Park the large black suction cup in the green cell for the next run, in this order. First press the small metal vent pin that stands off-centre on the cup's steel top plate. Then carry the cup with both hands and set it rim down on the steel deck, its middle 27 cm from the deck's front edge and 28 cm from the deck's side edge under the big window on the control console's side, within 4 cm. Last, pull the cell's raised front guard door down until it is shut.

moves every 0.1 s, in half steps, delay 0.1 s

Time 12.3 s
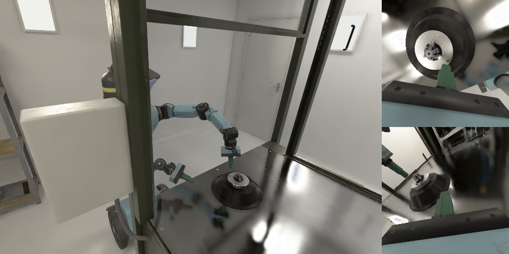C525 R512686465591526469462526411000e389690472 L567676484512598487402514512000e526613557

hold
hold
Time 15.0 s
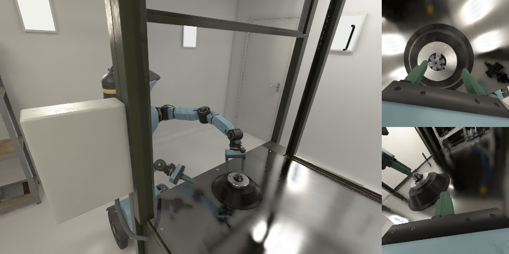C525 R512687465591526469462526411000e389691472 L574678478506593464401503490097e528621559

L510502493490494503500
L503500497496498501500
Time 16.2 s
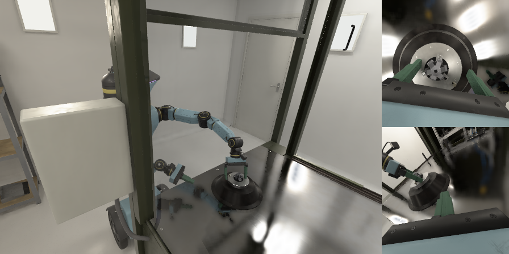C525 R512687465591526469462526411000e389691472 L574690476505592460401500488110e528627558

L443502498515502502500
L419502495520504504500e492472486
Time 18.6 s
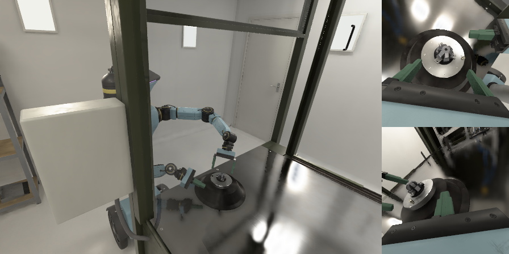C525 R528691462591527469462525411000e403685475 L555684487478579442406500535110e536628585

R525500505501494498500 L507516504
R548500509503488495500 L514534506
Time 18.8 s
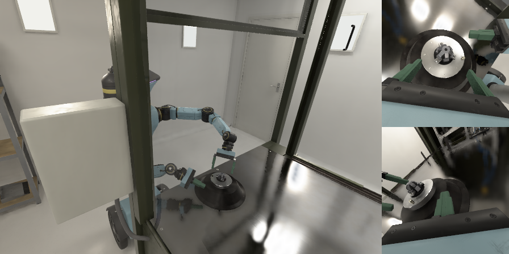C525 R528691462591527469462526411000e404684476 L555684487478579442406500535110e536629585

R553506509 L512544505
R542512508 L504544501
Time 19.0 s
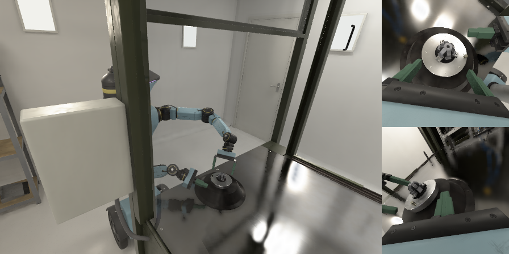C525 R533691463593526473466527410000e407682476 L556687487478579442406500535110e536630584

R528510510 L498532494
R520504511 L494518487
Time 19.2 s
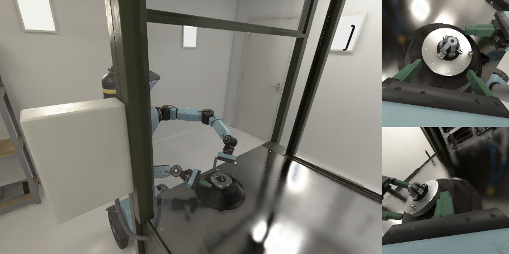C525 R538692464593525474467527410000e411680478 L557692487478579442406500535110e536632584

R517498514501498498500 L487506483498504501500
R516494518501494496500 L480498483499506502500
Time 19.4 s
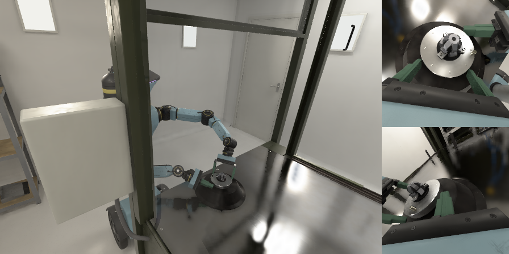C525 R540693465593525474467527410000e414679480 L557695486478579442406500535110e535634582

R515492521501494496500 L473496479497506503500
R518488526503494495500 L468494476497510503500e498498486
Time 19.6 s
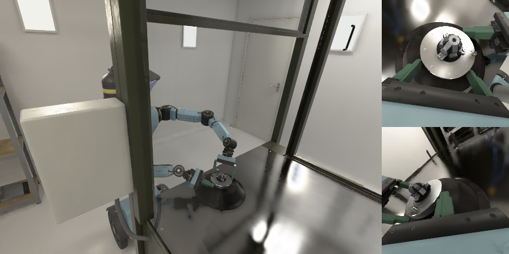C525 R541692465594524475469528409000e414679481 L557695486478579442406500534110e535634582

R519480528 L468486476495510504500e499492484
R519470528 L467476474
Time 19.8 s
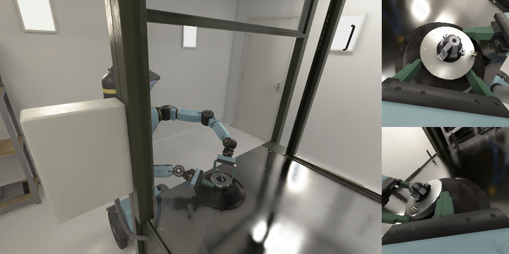C525 R541692465594525475468528409000e414679481 L557695486479579442406500534110e535633582

R521456529502492493500 L469464474
R520448534 L470458478492510502500
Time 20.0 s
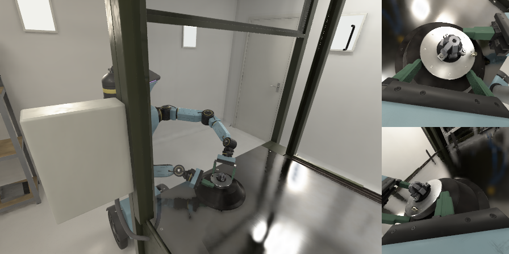C525 R541692465593526474467527410000e414677480 L557694485479579442406500534110e535631582

R520456534501492489500 L468464478
R520468534
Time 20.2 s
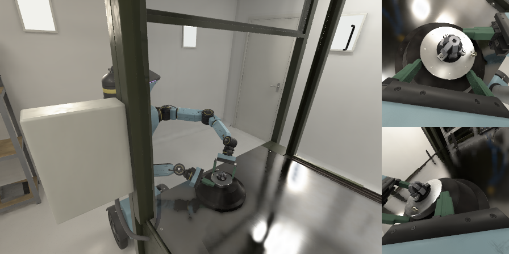C525 R541689465593526474467527409000e414677479 L557691485479579442406500534110e535631582

hold
R518474534
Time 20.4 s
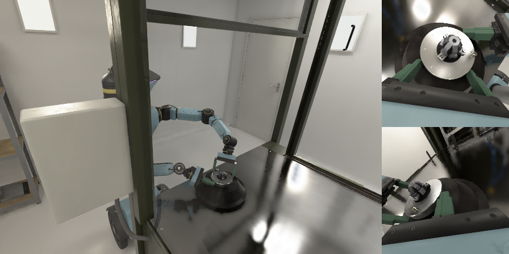C525 R541689465593525474467527410000e415677479 L557690485479579442406500534110e535630582

R517472535 L466482477
R515464531502494491500e510500512 L464476469491512505500
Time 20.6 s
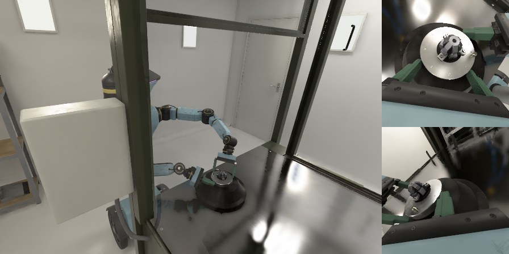C525 R541689465593525474467527410000e414677479 L557690485479579442406500534110e535630582

R511458524502498493500e510500512 L458468458491514505500
R504456513502502493500 L451466448
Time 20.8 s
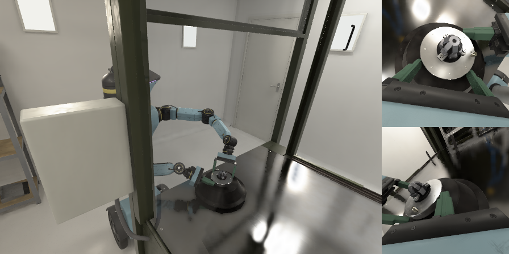C525 R540687464592526472465526410000e414678479 L556689484479579442406500534110e535630581

R497458503500506494500 L444468437492514502500
R491466492500508494500 L439474428493514504500
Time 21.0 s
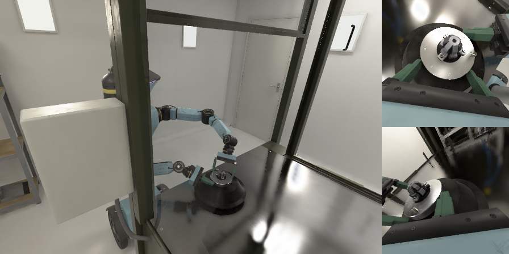C525 R539686462591527468462526411000e414678479 L555688482478578442406500535110e535630580

R492470486500506494500 L437478421491514505500
R490474480501506496500 L434482417491514505500
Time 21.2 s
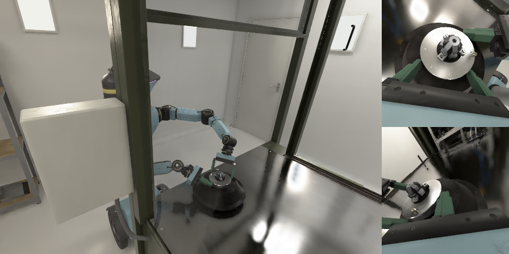C525 R535685456587528460453524415000e412679478 L552686475477579443407500537110e534629572

R489474478501506496500 L431482414491514505500
R489474476498506494500 L431484414493514504500
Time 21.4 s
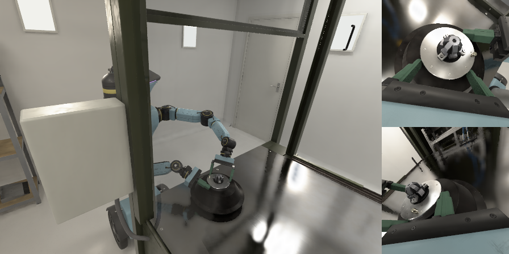C525 R532685451585530456449522417000e411679477 L549686470476579443408500538110e533630569

R489476476498506494500 L429486415493514504500
R491478478500506494500 L429488415491514505500
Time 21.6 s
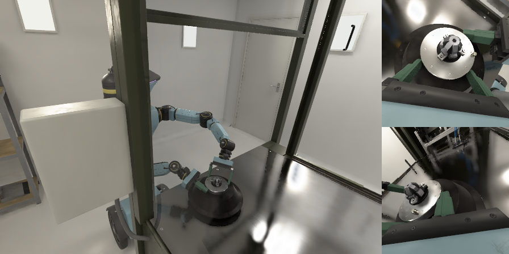C525 R528685445581531450443520420000e409679475 L546686464475579444408500540110e531630563

R494480479500506494500 L430490419491514505500
R497484484498506494500 L434494424492514507500
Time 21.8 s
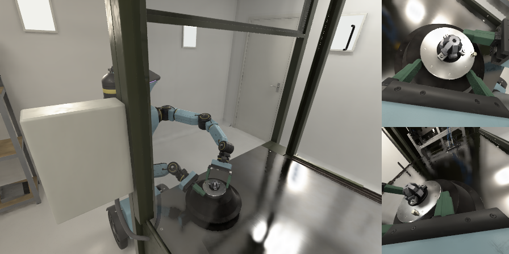C525 R525685438577532444437519424000e408679473 L542687457475579444409500541110e528631556

R500488492498504494500 L435498430492516507500
R507494502500500494500 L441506442
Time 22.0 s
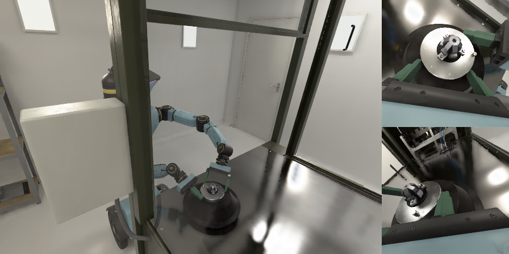C525 R521686433572532439432517429000e407679473 L539688451474579444409500542110e524633549

R514500512 L447508455
R521502523502490491500 L454512470
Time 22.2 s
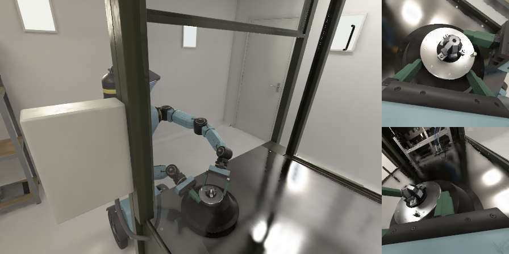C525 R519688429569533435428515432000e407679473 L537690447472579445410499544110e520635544

R523500529502490491500 L460510478493510504500
R521500527502490493500 L466508485495508504500
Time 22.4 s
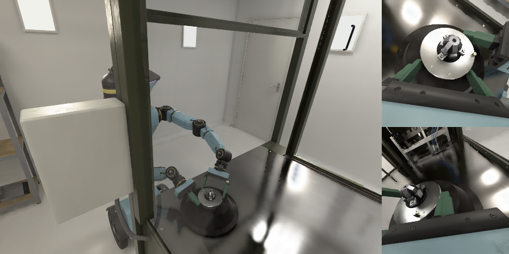C525 R518691427568533434427515433000e407680473 L537693445472578445410499544110e518638541

R517502522503492495500 L471506488497506503500
R515498521 L471500486
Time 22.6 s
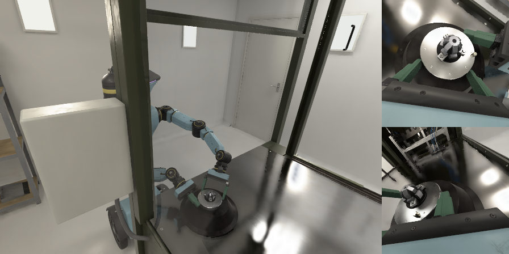C525 R518692427568533434428515433000e407680473 L537695446473579445410499544110e518638541

hold
hold
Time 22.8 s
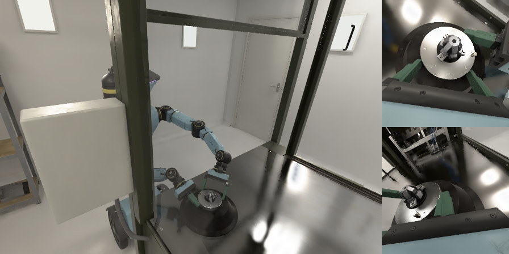C525 R518692427568533434428515433000e407680473 L537695446473579445410499544110e517639541

R504498513e493510504 L482500495500506500500
R493496511 L490498503505504494500
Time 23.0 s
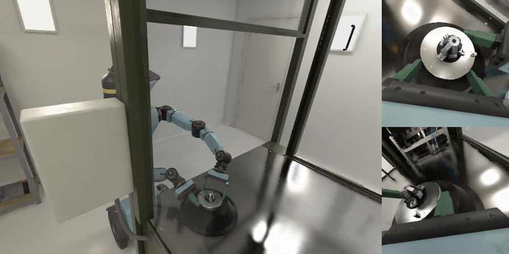C525 R518692427568533435428515433000e406681474 L537695446473579445410499544110e517638541

R477490519 L494482508505504494500
R460482528 L495460512503504497500
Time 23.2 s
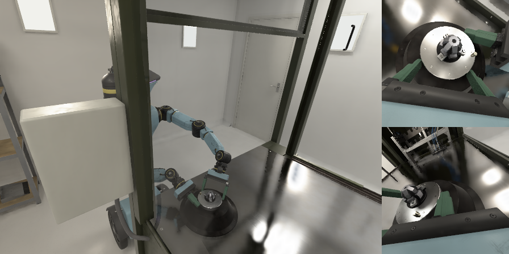C525 R517692429570532436429517431000e403683473 L537695446475581447410501544110e518637542

R446476543 L495426512502502499500
R438472558498496499540 L496404516499502498500e521436529
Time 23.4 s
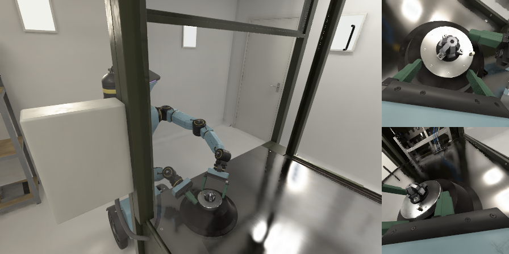C525 R512689432570532437430517431000e398686472 L536689447474581448411501545110e520632544

R444482571495484497540 L503404532490506495500e537436562
R452492577492472494540 L510408549481510491500
